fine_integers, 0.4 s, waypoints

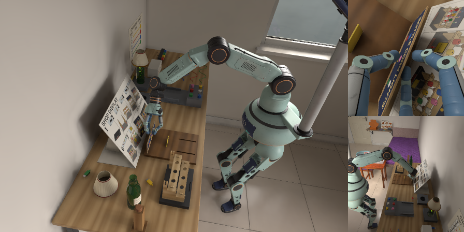R 642 1 77, 23 60 -77, 93 -37 -1, 24, tips 0 -20 147, 17 10 147, -17 10 147. Base. Camera 793 870 971, -22 -72 -66, -97 22 9
64207,61,7735,-21813,-14784,-7841,2391,0,-1997,14664,1711,968,14687,-1737,1038,14664,0,0,0

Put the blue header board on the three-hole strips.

64187,227,7129,-21825,-14778,-7856,2387,0,-1946,14663,1722,966,14683,-1678,994,14655,-7,24,-1
